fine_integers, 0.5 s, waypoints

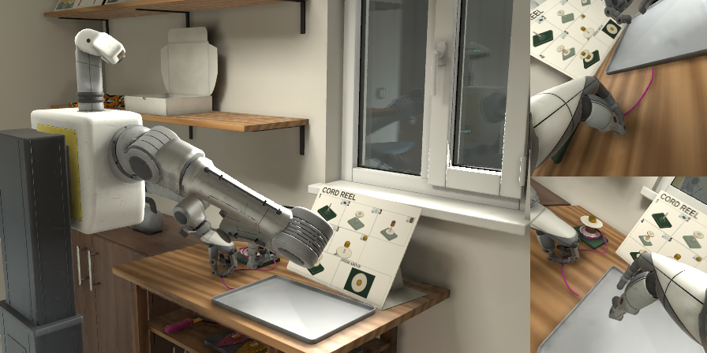R 454 -171 93, -4 19 -98, 98 21 0, 7, tips 17 34 122, 18 68 124, 7 47 80, -11 43 71. L 482 22 5, 1 0 -100, -66 75 -1, 0, tips 19 -46 123, 20 -58 124, 7 -47 80, -11 -44 71. Base. Camera -669 -1404 673, 67 72 -19, 73 -68 -1
45384,-17071,9311,-18692,-23244,-1865,679,1696,3424,12243,1833,6761,12425,673,4685,8032,-1078,4326,7112,48243,2220,460,-11020,29325,-124,0,1876,-4573,12330,1954,-5784,12416,682,-4680,7982,-1074,-4359,7118,0,0,0

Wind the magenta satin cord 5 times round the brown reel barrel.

45403,-17074,9326,-18693,-23247,-1861,691,1690,3413,12243,1764,6756,12388,666,4691,8048,-1080,4326,7121,48494,2297,1837,-11889,29760,-807,0,1976,-5673,11830,2054,-4884,11916,692,-4689,7387,-1073,-4362,6586,-1,-14,0
